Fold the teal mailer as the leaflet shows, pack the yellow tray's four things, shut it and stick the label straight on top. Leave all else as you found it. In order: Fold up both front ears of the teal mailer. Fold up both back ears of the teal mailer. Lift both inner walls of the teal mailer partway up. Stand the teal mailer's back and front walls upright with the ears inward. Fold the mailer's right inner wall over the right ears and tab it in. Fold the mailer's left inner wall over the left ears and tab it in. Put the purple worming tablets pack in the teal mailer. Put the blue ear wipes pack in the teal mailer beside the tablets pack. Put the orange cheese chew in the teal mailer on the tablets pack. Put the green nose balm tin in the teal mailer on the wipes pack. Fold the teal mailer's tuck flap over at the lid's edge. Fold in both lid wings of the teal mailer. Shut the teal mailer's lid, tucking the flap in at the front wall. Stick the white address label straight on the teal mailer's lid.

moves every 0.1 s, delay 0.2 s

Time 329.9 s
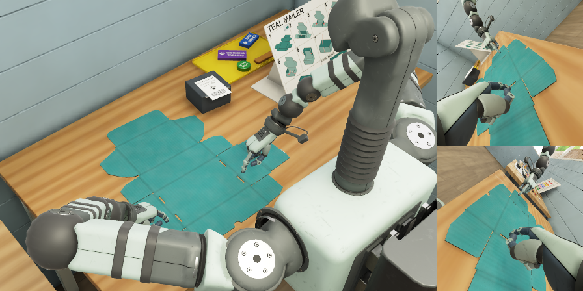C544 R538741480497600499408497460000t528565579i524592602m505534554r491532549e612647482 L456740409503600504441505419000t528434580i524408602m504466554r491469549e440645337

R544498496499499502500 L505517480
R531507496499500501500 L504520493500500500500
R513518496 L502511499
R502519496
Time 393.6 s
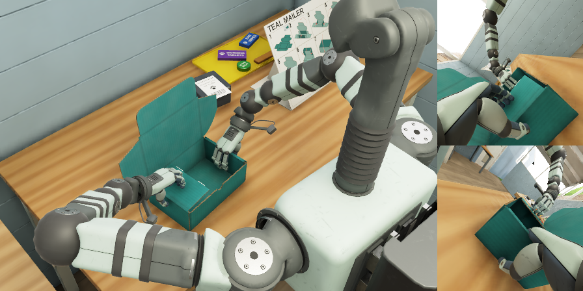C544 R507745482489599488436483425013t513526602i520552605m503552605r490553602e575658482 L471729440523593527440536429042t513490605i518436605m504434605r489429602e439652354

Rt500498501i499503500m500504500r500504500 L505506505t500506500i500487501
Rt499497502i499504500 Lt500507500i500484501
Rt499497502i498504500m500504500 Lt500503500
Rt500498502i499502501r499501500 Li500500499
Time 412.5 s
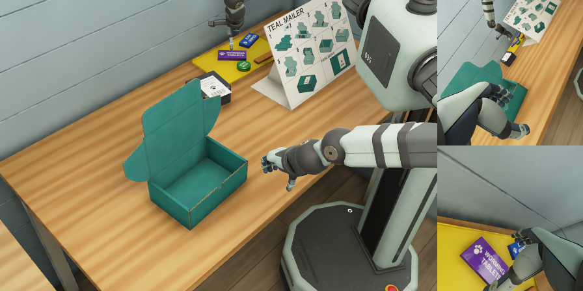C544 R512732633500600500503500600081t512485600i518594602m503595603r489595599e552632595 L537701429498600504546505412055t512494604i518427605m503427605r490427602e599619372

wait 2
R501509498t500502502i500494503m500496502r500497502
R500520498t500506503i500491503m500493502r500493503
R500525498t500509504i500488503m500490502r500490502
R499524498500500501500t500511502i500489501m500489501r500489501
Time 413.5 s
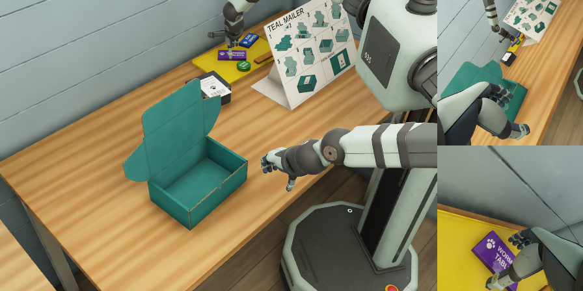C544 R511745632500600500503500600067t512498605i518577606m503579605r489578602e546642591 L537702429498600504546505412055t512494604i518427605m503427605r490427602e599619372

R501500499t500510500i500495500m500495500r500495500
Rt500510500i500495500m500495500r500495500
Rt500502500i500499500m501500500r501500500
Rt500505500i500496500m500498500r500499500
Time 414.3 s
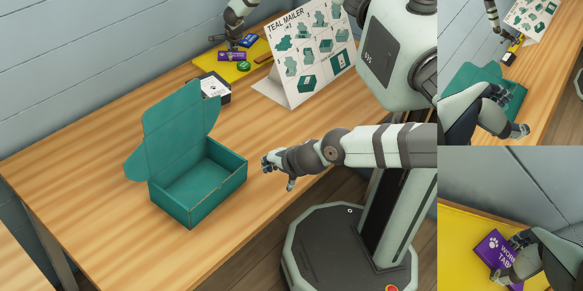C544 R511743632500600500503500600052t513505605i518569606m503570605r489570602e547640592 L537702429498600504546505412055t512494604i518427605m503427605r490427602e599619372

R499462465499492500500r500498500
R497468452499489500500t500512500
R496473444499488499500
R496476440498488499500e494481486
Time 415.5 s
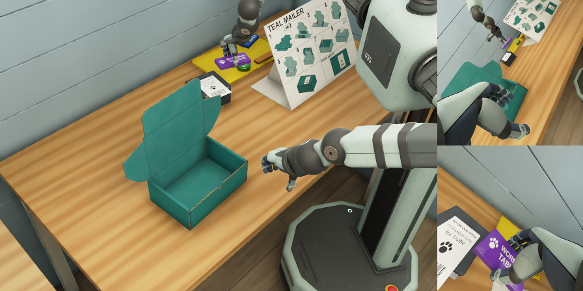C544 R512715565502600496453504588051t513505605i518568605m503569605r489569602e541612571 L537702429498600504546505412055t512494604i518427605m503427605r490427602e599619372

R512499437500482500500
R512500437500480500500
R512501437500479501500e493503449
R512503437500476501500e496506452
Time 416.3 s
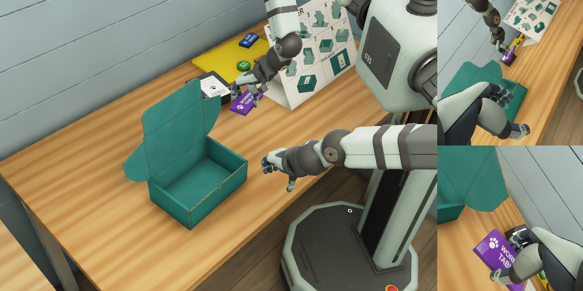C544 R520717513502600499411503545051t513505605i518568605m503569605r489569602e536613527 L538702429498600504546505412055t512494604i518427605m503427605r490427602e599619372

R491502445499471501500
R476501451499470500500
R463501456499469500500
R455500459499470500500
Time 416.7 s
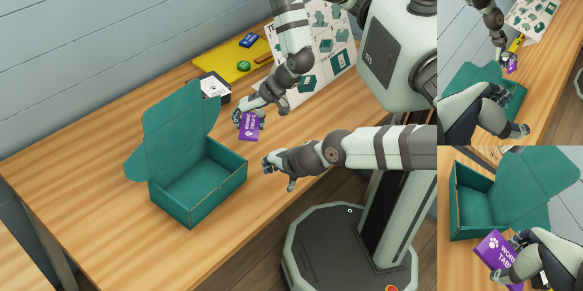C544 R519718487502600500400502504051t513505605i518568605m503569605r489569602e537615520 L538702429498600504546505412055t512494604i518427605m503427605r490427602e599619372

R451499459499469501500
R451498459499469501500
R453499460499470500500
R457505464499473500500
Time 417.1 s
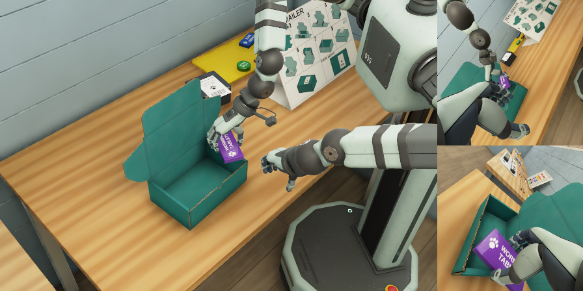C544 R497718466500600501411501454051t513505605i518568605m503569605r489569602e534620524 L537702429498600504546505412055t512494604i518427605m503427605r490427602e599619372

R463513470498477500500
R475527481498484500500
R487540491499491500500
R495549498
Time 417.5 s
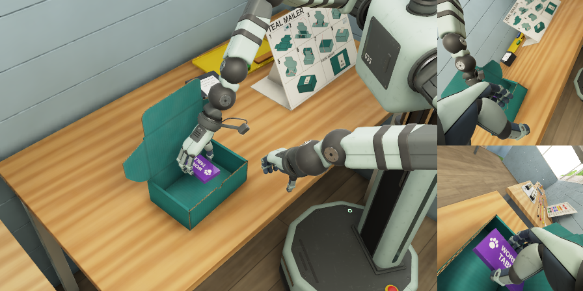C544 R482721453500600500430500428051t513505605i518568605m503569605r489569602e532634517 L538702429498600504546505412055t512494604i518427605m503427605r490427602e600619372

R499549502
R501538503
R501523502
R501510502
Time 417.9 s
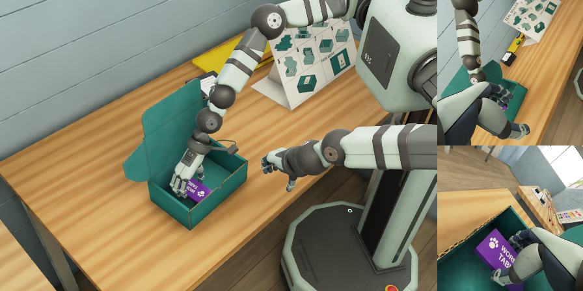C544 R480742452500600500434500425051t513505605i518568605m503569605r489569602e534652513 L538702429498600504546505412055t512494604i518427605m503427605r490427602e600619372

hold
hold
hold
R501499501
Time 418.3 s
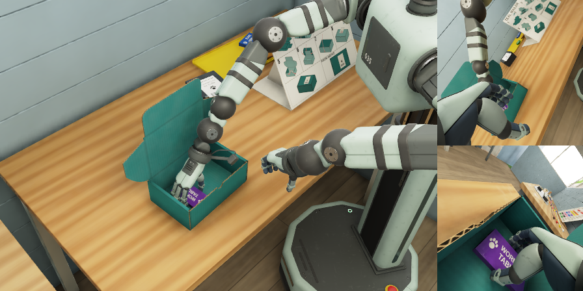C544 R480746452500600500434500425051t513505605i518568605m503569605r489569602e535655512 L538702429498600504546505412055t512494604i518427605m503427605r490427602e600619372

R501500501t500506500i500497500m500499500r500499500
Rt499500500i500499500m500499500r500500501
R501500502t500499500i500501500m500501500r500501500
R502500502i500501500m500501500r500501500
R502500503t500499500i500501500m500502500r500502499
R502499503i500501500r500502500
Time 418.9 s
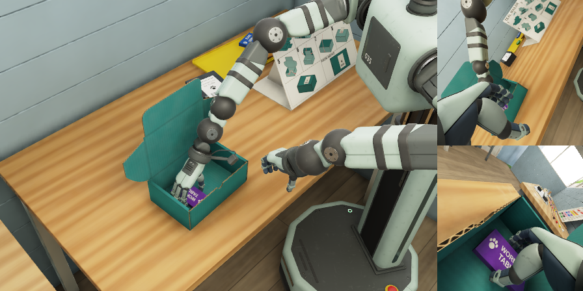C544 R480746452500600500434500425054t512503604i518570605m503570605r489570602e535655512 L538702429498600504546505412055t512494604i518427605m503427605r490427602e599619372

R502484502t500495500i500505500m500505500r500505500
R501456501t500493500i500512500m500510500r500510500
R504440504t500491499i500513500m500512500r500511500e493448514
R511443509500502500500t500490498i500510500m500513500r500510500e495450519
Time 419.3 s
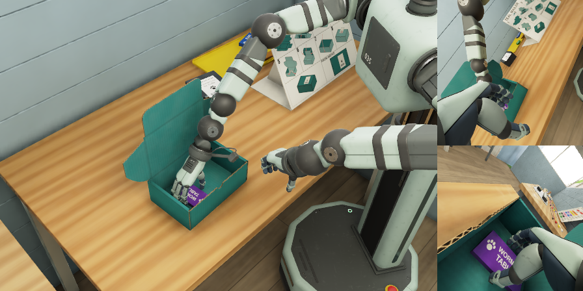C544 R480735452499600500434500425068t512497604i518578606m503577605r489578602e533647514 L537702429498600504546505412055t512494604i518427605m503427605r490427602e599619372

R522458519500507500500t500490497i500510498m500512500r500510499
R534474529500512500500t500490496i500509496m500510498r500511498
R544487537500515500500t500495498i500507497
R549494542501516500500
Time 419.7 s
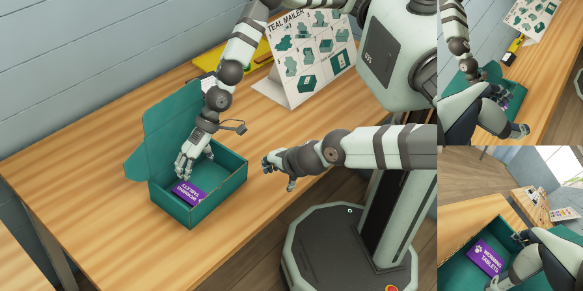C544 R488720459499600500426499433081t512487602i518589604m503590605r489589602e532626524 L538702429498600504546505412055t512494604i518427605m503427605r490427602e599619372

R552497544501517500500
R553498545501517500500m500501500
R551498546500518500500
R547499547500520499500
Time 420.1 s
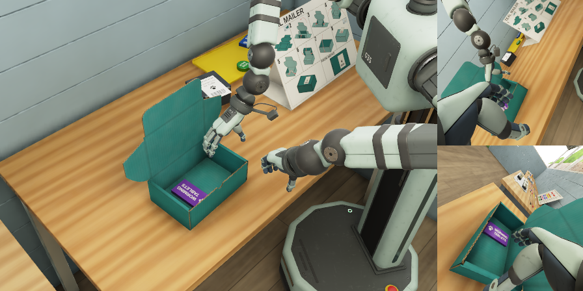C544 R510718477499600500412499453081t512485601i518593602m503593603r489593600e534615532 L538702429498600504546505412055t512494604i518427605m503427605r490427602e599619372

R537500550501525499500
R523501556501532500500
R510502561501538500500e503502486
R500502565501543499500e499504501
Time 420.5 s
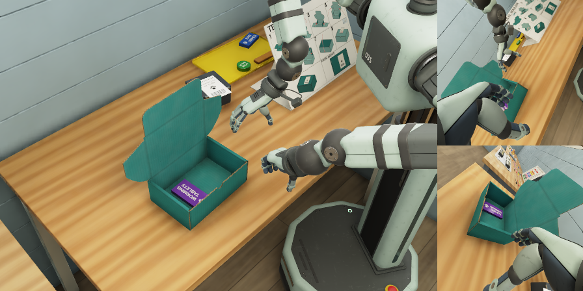C544 R525718499499600499401499489081t512485601i518593602m503594603r489594600e537612526 L538702429498600504546505412055t512494604i518427605m503427605r490427602e599619372

R494502569501545499500e497503514
R493502570501545500500e494502525
R493502568502542500500e495502534
R492501568502539500500e497501542
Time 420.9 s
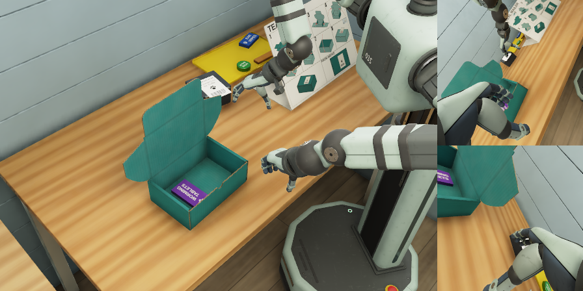C544 R524719527500600499414500551081t512485601i518593602m503594603r489594600e535612532 L537702429498600504546505412055t512494604i518427605m503427605r490427602e599619372

R491501566502536501500e499501546
R490500567502535501500
R490500566502534500500
R490500566502534500500
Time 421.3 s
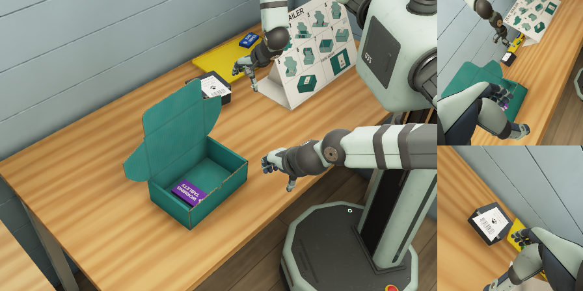C544 R519719556499600502454498589081t512485601i518593602m503594603r489594600e535613551 L538702429498600504546505412055t512494604i518427605m503427605r490427602e599619372

R491500566502534501500
R491500566502534501500
R492501565502528500500
R496502564501518500500e509512529
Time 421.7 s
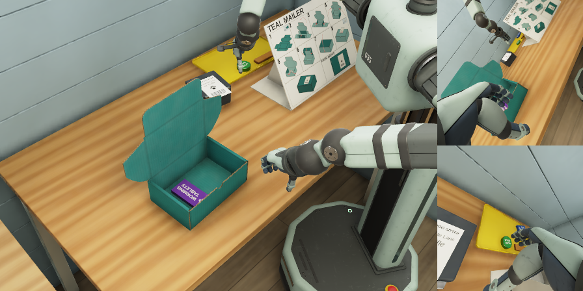C544 R515719584500600504503496600081t512485601i518593602m503594603r489594600e539615568 L538702429498600504546505412055t512494604i518427605m503427605r490427602e599619372

R503504564500501500500e516508535
R511507564499481500500
R517508561499469500500
R520509555499464501500
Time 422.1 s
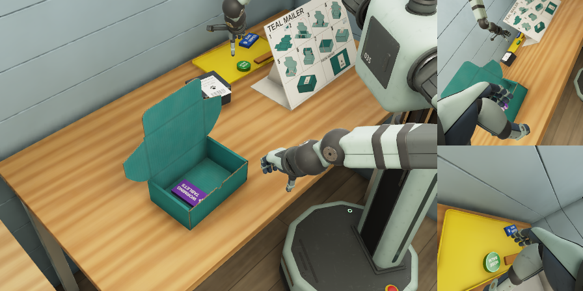C544 R517722616501600503500497600081t512485601i518593602m503594603r489594600e546618583 L537702429498600504546505412055t512494604i518427605m503427605r490427602e599619372

R519509551498463501500e544495536
R518510549498463500500e538499527
R517509551498463500500e531507523
R517509552498463501500e524518521
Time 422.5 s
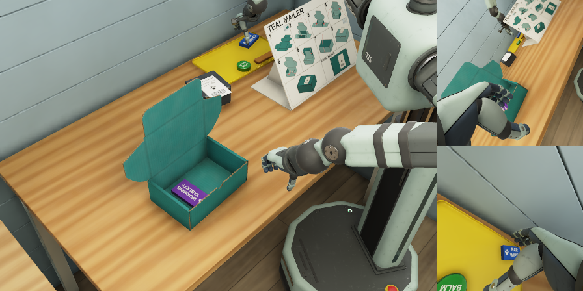C544 R524726636500600501455499589081t512485601i518593602m503594603r489594600e565616600 L538701429498600504546505412055t512494604i518427605m503427605r490427602e599619372

R516508553499463501500
R515507544499468501500
R510507523500482501500
R504506505500494501500
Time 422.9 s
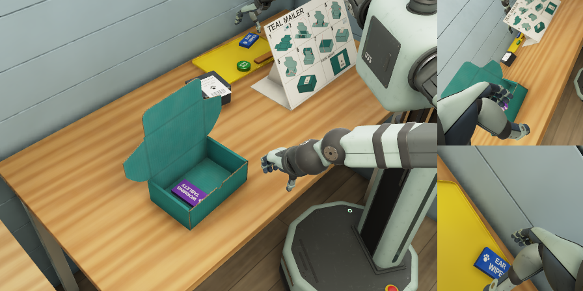C544 R531730659500600500414500552081t512485601i518593602m503594603r489594600e574627608 L538701429498600504546505412055t512494604i518427605m503427605r490427602e599619372

hold
R500499498
hold
hold
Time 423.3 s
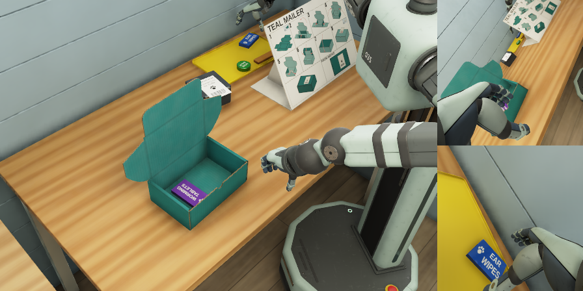C544 R531731659500600500413500550081t512485601i518593602m503594603r489594600e575630610 L537702429498600504546505412055t512494604i518427605m503427605r490427602e599619372

hold
R501509499t501501501i500499501m500499501r500499501
R502520499t501505502i500495502m500495502r500495502
R503525500t500508503i500492503m500492502r500492502
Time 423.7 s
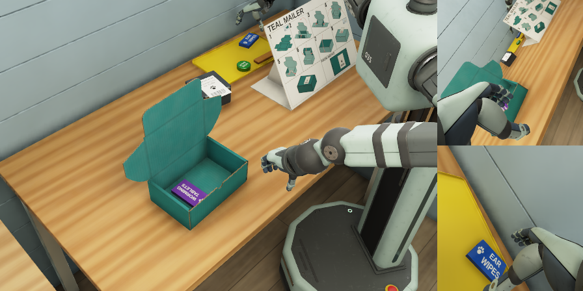C544 R531733659499600500413500550081t512485601i518593602m503594603r489594600e575632610 L538701429498600504546505412055t512494604i518427605m503427605r490427602e599619372

R502523500501500500500t500511503i500490502m500489501r500489501
R501519500t500510502i500491501m500489500r500489500
R501514499t500507501i500492501m500489500r500489500
R501509499i500492500m500489500r500489500
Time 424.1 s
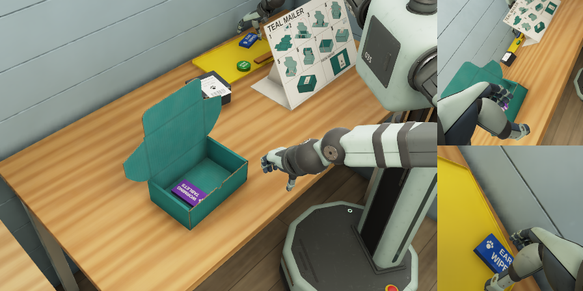C544 R531744659500600500413500550072t513497605i518581605m503581605r489580602e579641612 L537701429498600504546505412055t512494604i518427605m503427605r490427602e599619372

R501505499t500503500i500490500m500489500r500489500
R503504498499500499500t500505500i500489500m500488501r500489500
R504504498t500508500i500489500m500487501r500495500
Rt500510500i500495500m500496500r500495500
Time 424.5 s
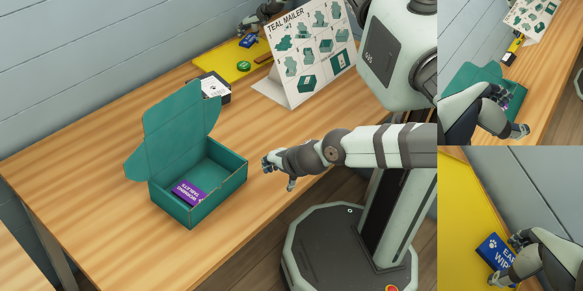C544 R532746659500600500413500550055t513502605i518570605m503569605r489567602e581644613 L537702429498600504546505412055t512494604i518427605m503427605r490427602e599619372

Rt500511500i500495500m500496500
Rt500499500i500499500m500499500
Rt500502500i500496500m500497500r500494500
Rt500507499i500494499m500497499
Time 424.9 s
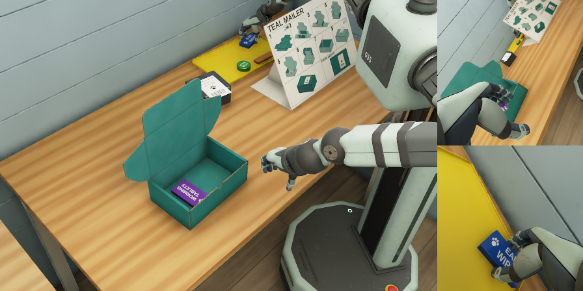C544 R532747659500600500413500550045t513508605i518565605m503565605r489564602e581645613 L537701429498600504546505412055t512494604i518427605m503427605r490427602e599619372

R501498499t500511499i500493499m500496499
Rr501498499
Rt500512499i500492499m500495500r501497499
hold
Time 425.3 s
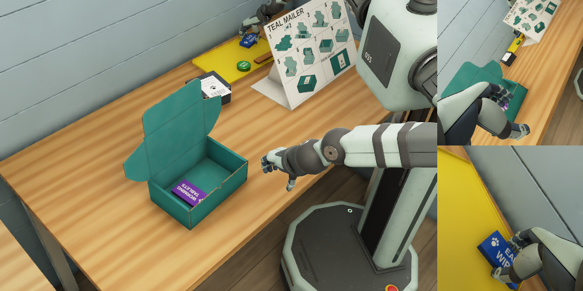C544 R532746659500600500413500550042t513508605i518563605m503563605r489562602e581644613 L537701429498600504546505412055t512494604i518427605m503427605r490427602e599619372

Rr500498500
R501488499
R500470497500501500500
R497461488500507500500e479455488
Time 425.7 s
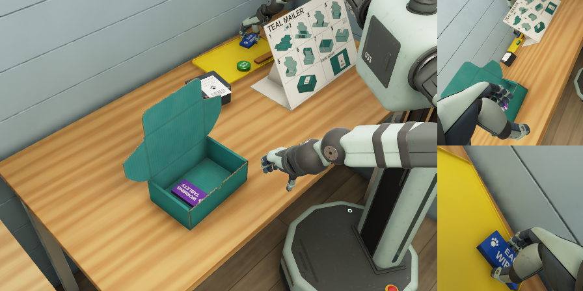C544 R532745659500600500413500550041t513508605i518562605m503562606r489561602e580643612 L537701429498600504546505412055t512494604i518427605m503427605r490427602e599619372

R493465473500516500500e481451484
R489474459500525499500e480455480
R485481447501532499500e472463474
R484486441501536499500e463474468
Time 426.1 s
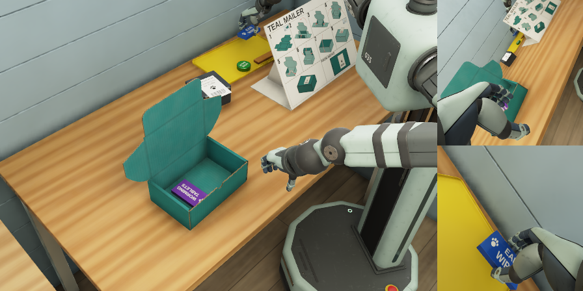C544 R528731649500600500427500568041t513508605i518562605m503562606r489561602e571623606 L538701429498600504546505412055t512494604i518427605m503427605r490427602e599619372

R483488439501537499500e461488468
R482488439501537499500e461498467
R483488440500537500500e459504463
R485488440500534500500
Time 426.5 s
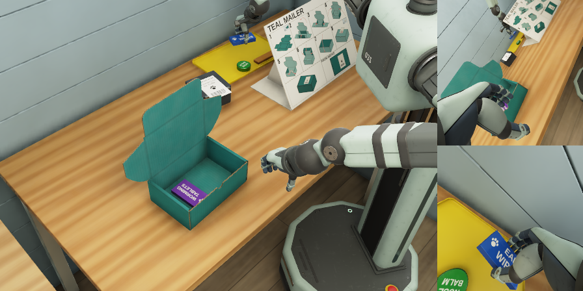C544 R520726624500600500472500596041t513508605i518562605m503562606r489561602e556616592 L537702429498600504546505412055t512494604i518427605m503427605r490427602e599619372

R487489440500529500500
R492492439500516500500
R498494438500499500500
R503496438500484500500
